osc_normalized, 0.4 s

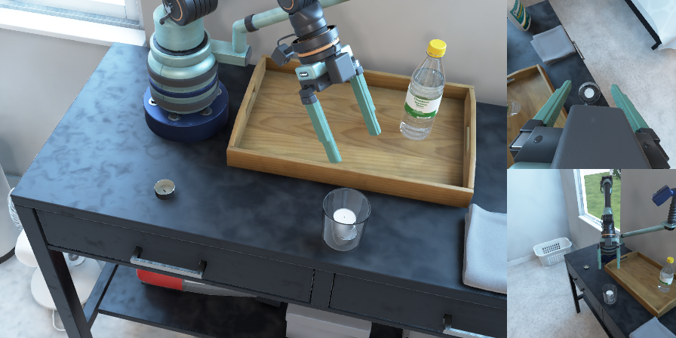R 239 360 998, 32 49 -81, 83 -56 0, 78. Camera 946 378 1673, -66 -16 -73, -25 97 1

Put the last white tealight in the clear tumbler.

done
